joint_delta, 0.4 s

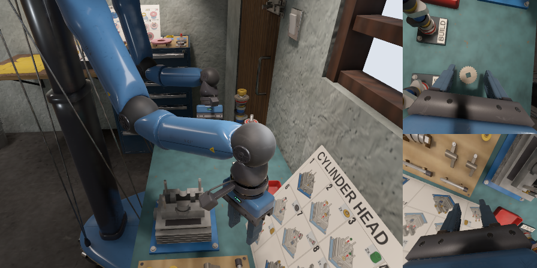R joints 40 24 81 0 -105 -78, 460 -539 122, 0 0 -100, -61 80 0, 43. L joints -33 5 94 23 -84 123, 402 -100 69, -1 -46 -89, -100 3 0, 67. Torso joints 787. Base. Camera 376 -882 589, 0 84 -54, 100 -1 -2

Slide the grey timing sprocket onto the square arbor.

R499499502500499500500 L503493473506535487500 B500500500
